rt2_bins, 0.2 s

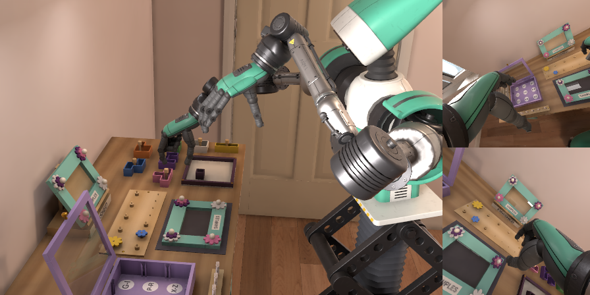R 516 -177 962, 3 1 -100, 99 -11 3, 29, tips 15 16 125, 15 77 125, 6 43 74, -10 40 66, -21 39 60. L 419 124 1188, 0 0 -100, -100 0 0, 96, tips 15 12 123, 21 -106 124, 4 -106 125, -13 -107 122, -28 -104 102. Camera 616 1190 1617, -15 -90 -41, -99 15 2

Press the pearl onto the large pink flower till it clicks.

0 129 125 129 128 128 128 181 128 128 128 128 128 128 128 128 128 128 128 128 128 128 128 128 128 128 128 128 128 0 128 128 128 128 128 128 128 128 128 128 128 128 128 128 128
